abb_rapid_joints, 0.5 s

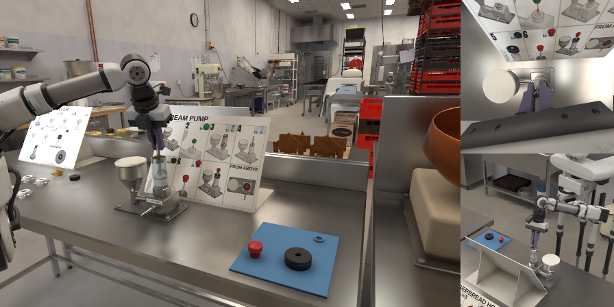R joints -81 104 68 107 86 94 -54, 705 218 208, 31 15 -94, 42 -91 0, 9. Torso joints 630. Camera 219 -473 405, 73 63 -27, 65 -76 -3
MoveAbsJ [-81.1,104.0,68.5,107.2,86.4,94.1,-53.7], vmax, fine, tool0;
g_MoveTo 9.5;
Set_torso [629.9];

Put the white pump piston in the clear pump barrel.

MoveAbsJ [-81.4,103.0,69.7,108.4,87.5,93.1,-54.2], vmax, fine, tool0;
g_MoveTo 27.2;
